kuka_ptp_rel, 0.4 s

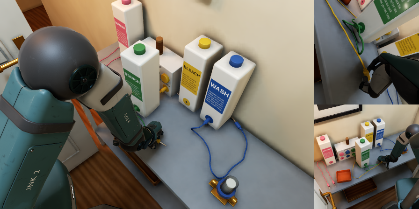R joints -36 42 131 -32 -24, 432 267 16, 21 -15 -97, 58 81 0, 4, tips 18 33 106, 18 58 108, 6 45 63. Torso joints 705. Base. Camera 334 -94 760, 16 58 -80, 96 -27 -1

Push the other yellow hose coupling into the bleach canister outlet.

PTP_REL {A1 -0.95, A2 -4.89, A3 -3.54, A4 11.45, A5 -10.80}
GRIP(0.0)
